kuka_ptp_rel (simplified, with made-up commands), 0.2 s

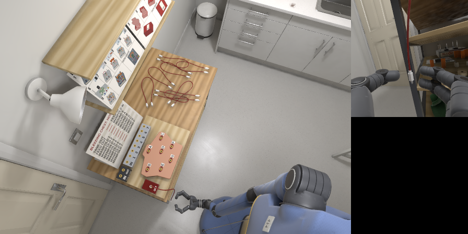R joints -2 1 -45 35 48 49 144, 547 -22 536, 96 28 5, 28 -92 -27, 41, tips 0 -33 159, 15 31 160, -15 31 160. Torso joints 909. Base. Camera 514 32 2438, 14 -35 -93, -93 -36 0

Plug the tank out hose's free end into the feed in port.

PTP_REL {A1 0.73, A2 -0.62, A3 0.72, A4 -1.20, A5 -0.65, A6 0.60, A7 -0.22}
GRIP(41.7)
